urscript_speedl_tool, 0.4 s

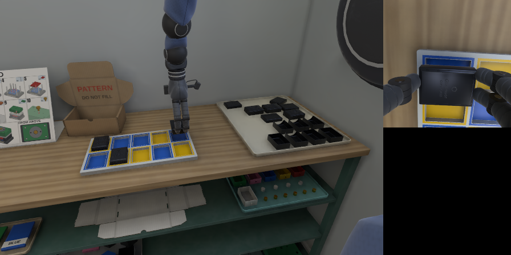R -57 424 791, 0 100 0, 19 0 -98, 72, tips 0 -47 176, 15 47 178, -15 47 178. Base. Camera 498, -1 49 87, 100 2 0

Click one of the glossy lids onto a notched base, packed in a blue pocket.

speedl(in_tool([0.000, -0.002, 0.047, 0.00, 0.00, 0.00]), a=5)
rq_move(160)
set_thumb([0.000, 0.000, 0.000])
set_index([0.000, 0.000, 0.000])
set_middle([0.000, 0.000, 0.000])
set_base([0.000, 0.000, 0.000])
